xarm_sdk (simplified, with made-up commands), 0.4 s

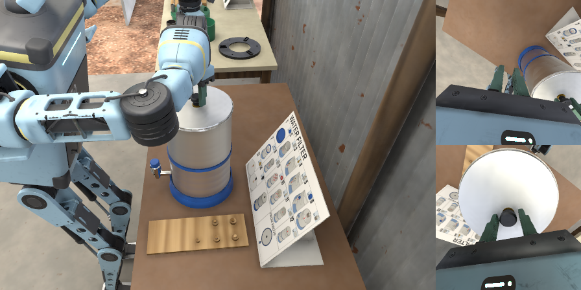R 428 1 387, 0 0 -100, -68 73 0, 42. L 419 246 432, 0 0 -100, 43 -90 0, 20. Base. Camera 461 -796 962, 3 72 -69, 100 -5 -1
right.set_servo_cartesian([428.4, 0.5, 387.2, 179.9, -0.1, -137.1])
right.set_gripper_position(326)
left.set_servo_cartesian([418.6, 246.0, 431.7, -179.8, 0.1, 25.4])
left.set_gripper_position(152)
base.move(0.0, 0.0, 0.0)

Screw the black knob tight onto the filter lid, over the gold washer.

right.set_servo_cartesian([428.4, 0.4, 387.7, 180.0, -0.1, -113.5])
right.set_gripper_position(17)
left.set_servo_cartesian([418.6, 246.0, 431.6, -179.8, 0.1, 25.4])
base.move(0.2, -0.1, 0.0)
